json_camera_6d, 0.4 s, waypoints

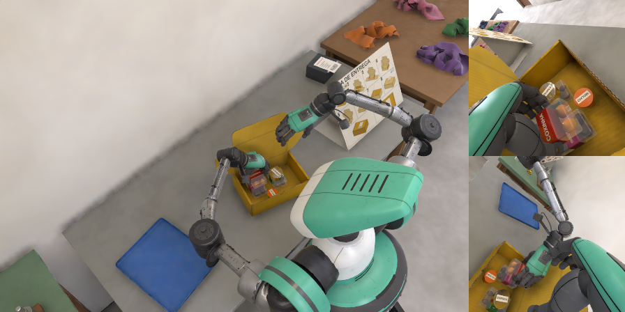R 206 -59 1384, -13 50 86, -91 28 -30, 73, tips 15 2 124, 21 91 125, 4 91 126, -13 91 122, -27 93 108. L 85 77 1562, 3 55 83, -91 37 -21, 52, tips 15 -12 124, 21 -79 125, 4 -79 125, -12 -79 122, -28 -90 109. Base. Camera 1378, -7 -62 -78
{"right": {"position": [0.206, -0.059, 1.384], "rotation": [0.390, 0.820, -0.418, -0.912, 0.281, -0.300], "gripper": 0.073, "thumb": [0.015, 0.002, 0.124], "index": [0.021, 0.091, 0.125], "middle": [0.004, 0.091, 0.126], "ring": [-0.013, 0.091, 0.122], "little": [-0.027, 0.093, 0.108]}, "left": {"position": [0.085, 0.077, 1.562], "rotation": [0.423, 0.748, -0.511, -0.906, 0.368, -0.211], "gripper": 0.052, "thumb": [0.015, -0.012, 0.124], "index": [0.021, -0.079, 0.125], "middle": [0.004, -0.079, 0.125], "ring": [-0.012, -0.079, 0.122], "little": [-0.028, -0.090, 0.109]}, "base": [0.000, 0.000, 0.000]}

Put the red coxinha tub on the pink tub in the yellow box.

{"right": {"position": [0.205, -0.059, 1.384], "rotation": [0.391, 0.820, -0.419, -0.912, 0.281, -0.300], "gripper": 0.073, "thumb": [0.015, 0.003, 0.124], "index": [0.021, 0.091, 0.125], "middle": [0.004, 0.091, 0.126], "ring": [-0.013, 0.091, 0.122], "little": [-0.027, 0.093, 0.108]}, "left": {"position": [0.088, 0.102, 1.595], "rotation": [0.423, 0.749, -0.509, -0.906, 0.368, -0.211], "gripper": 0.037, "thumb": [0.015, -0.023, 0.123], "index": [0.021, -0.074, 0.125], "middle": [0.004, -0.076, 0.124], "ring": [-0.013, -0.076, 0.121], "little": [-0.027, -0.090, 0.109]}, "base": [0.000, 0.000, 0.000]}
